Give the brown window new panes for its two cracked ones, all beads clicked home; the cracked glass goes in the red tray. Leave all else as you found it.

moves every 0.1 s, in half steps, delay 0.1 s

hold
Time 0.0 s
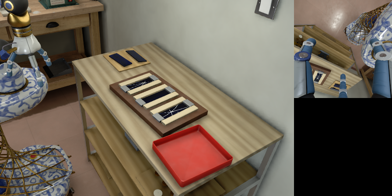C537 R401630459501600500442500582142t500418647i571541647m429541647e322563477

Re502496509
Re506488522
hold
hold
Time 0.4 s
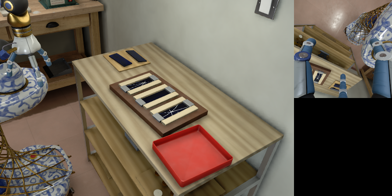C537 R401630459501600500442500582142t500418647i571541647m429541647e322562479

hold
B500499500
B503493500
B507483500
B510473500
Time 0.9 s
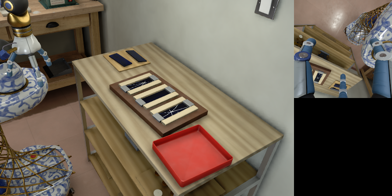C537 R402630459501600500442501582142t500418647i571541647m429541647e324562479

B514463500
B517455500
B520448500
B522443500
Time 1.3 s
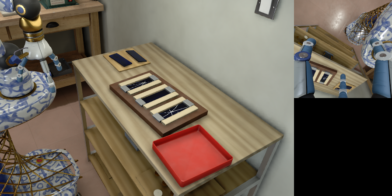C537 R416630449501600500442501582142t500418647i571541647m429541647e338562470

B522441500
B522440500
B522442500
B521447500
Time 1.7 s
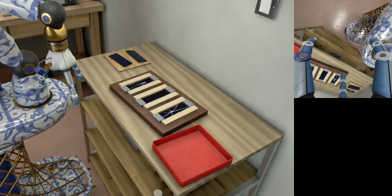C537 R439630434501600500442500582142t500418647i571541647m429541647e360562454

B518453500
B514461500
B511471500
B507481500
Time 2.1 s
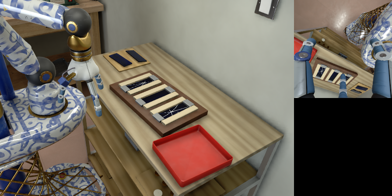C537 R458630421501600500442500582142t500418647i571541647m429541647e379562442

hold
hold
hold
hold
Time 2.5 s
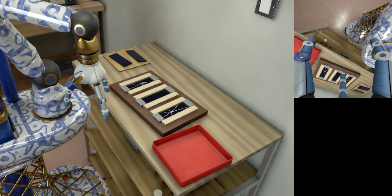C537 R461630419501600500442500582142t500418647i571541647m429541647e383562439

hold
hold
hold
hold
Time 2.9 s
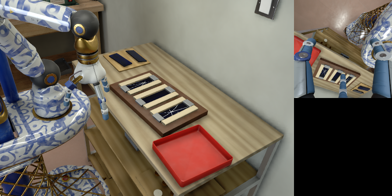C537 R462630419501600500442500582142t500418647i571541647m429541647e383562439

hold
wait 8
R515508516500516500500t500505500i495497500m505497500
R530516534500534500500t500511500i491495500m509495500
R545522551500550500500t500511500i490494500m510494500
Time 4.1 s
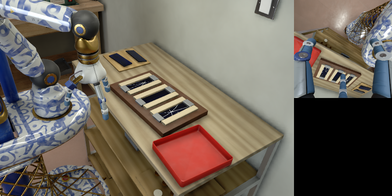C537 R463630420501600500446500584142t500419647i569540647m431540647e384561440

R553526560500560500500t500509499i491495499m509495499
R554528567500564500500t500507500i491495500m509495500
R552528568500564500500t500505500i490495500m510494500
R551530570500566497500t500506500i490494500m510494500
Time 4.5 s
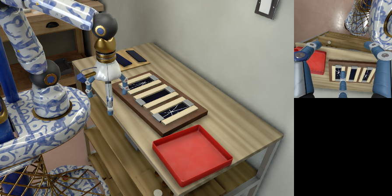C537 R474636433500600500486500599116t500433647i557533647m443533647e397554452

R551530570500566497500t500507500i490494500m510494500
R548528572501566499500t500508500i490494500m510494500
R546528574501566499500t500508500i490494499m510494499
R542530575501568499500t500508500i490494495m510494495
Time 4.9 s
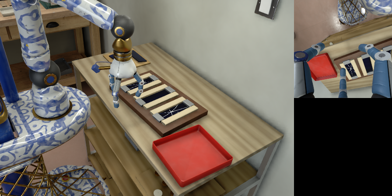C537 R485643448500600499536501593092t500441647i545526647m455526647e410552463

R539530578501568499500t500508500i490494491m510494491
R536530580500566497500t500509500m506497493
R530530583500566497500t500511496i496498494m504498494
R526528584501568499500t500512491i497498495m503498495
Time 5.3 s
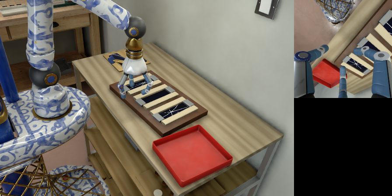C537 R494649465500600499577501563065t500452647i532518639m468518639e421553473

R522528585501568499500t500511488
R514528586501564499500t500512495i491495496m509495496
R507528587501564499500t500499501i499500499m501500499
R502526587501562499500t500499499i501501500m499501500
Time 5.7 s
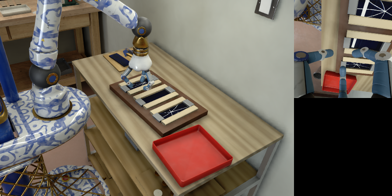C537 R498656483499600499599501517048t500467636i527516634m473516634e427555483

R495526588501560499500
R490526589501560499500t500501497e500514551
R489524587500558500500t500501498
R488524586500556500500
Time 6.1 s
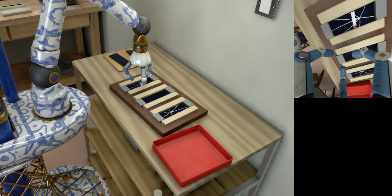C537 R498662503500600500595500470050t500466635i528516634m472516634e429558493

R488526583501556499500
R489528579501552499500
R490528570501548499500
R494530553501536499500
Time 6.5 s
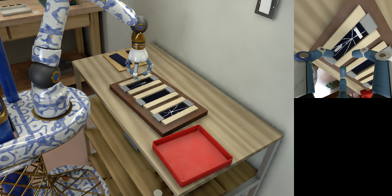C537 R496668521500600500574500433049t500467634i528516634m472516634e429562505

R495528537500524500500
R497516518500512500500
hold
R499500499
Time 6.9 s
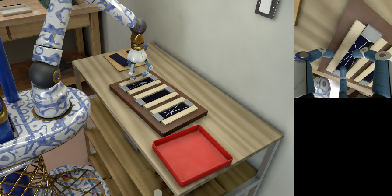C537 R495673530500600499559500419049t500467634i528516634m472516634e429566512

hold
hold
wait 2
R500514497
R500528494
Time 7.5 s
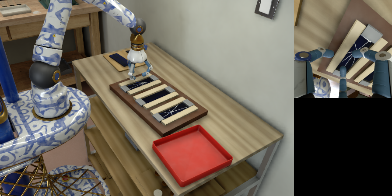C537 R495673530500600500560500420049t500467634i528516634m472516634e429566512

R500528497
R500522497
R499520499
R499518499
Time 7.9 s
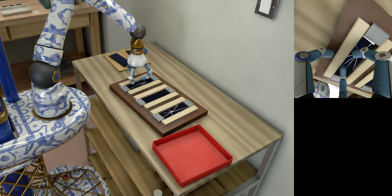C537 R495679529500600500560500420049t500467634i528516634m472516634e431568514

R500510500
hold
hold
Rt500505499i495497499m505497499
Rt500511499i490494499m510494499
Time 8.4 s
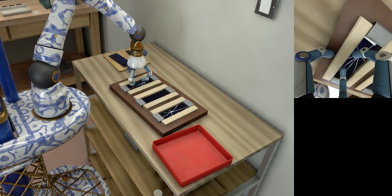C537 R495681529500600500560500420049t500467633i528516633m472516633e432569515

Ri490494500
Rt500498501i496498500m500500501
Rt500494501i496497500m498501500
Rt500504498i497497498m504497498
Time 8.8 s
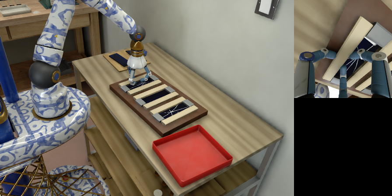C537 R495681529500600500560500420036t500473633i521513633m478513633e432569515

Rt500510496i493495496m509494495
Rt500514495i488492492m514491492
Rt500512495i488491492m513491492
Rm511491493
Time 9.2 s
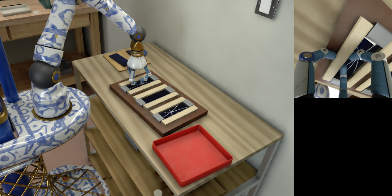C537 R495681529500600500560500420033t500474632i519513632m480513632e432569515

hold
R501496499
R501490499
R500488500
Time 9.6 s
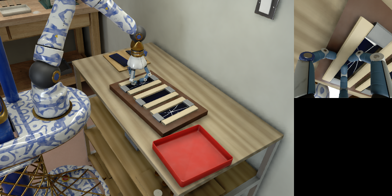C537 R495681529500600500560500420028t500474632i516513630m484512631e432569515

R500484500i493492494m507492494
R501478499
R500466500
R496454504
